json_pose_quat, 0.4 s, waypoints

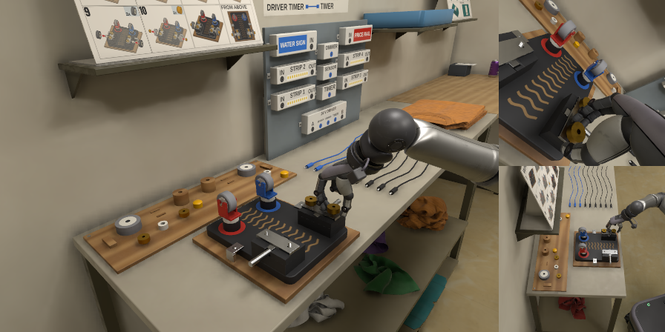R 349 -333 75, -2 1 -100, 89 -46 -3, 30, tips 12 18 104, 20 60 105, 5 61 105, -8 34 56. Base. Camera 247 249 426, 40 -82 -40, -91 -42 -5
{"arm": {"position": [0.349, -0.333, 0.075], "rotation": [0.012, -0.854, -0.520, 0.006], "gripper": 0.030, "thumb": [0.012, 0.018, 0.104], "index": [0.020, 0.060, 0.105], "middle": [0.005, 0.061, 0.105], "ring": [-0.008, 0.034, 0.056]}, "base": [0.000, 0.000, 0.000]}

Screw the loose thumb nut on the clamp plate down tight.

{"arm": {"position": [0.350, -0.335, 0.077], "rotation": [0.003, -0.477, -0.879, 0.001], "thumb": [0.012, 0.017, 0.104]}}
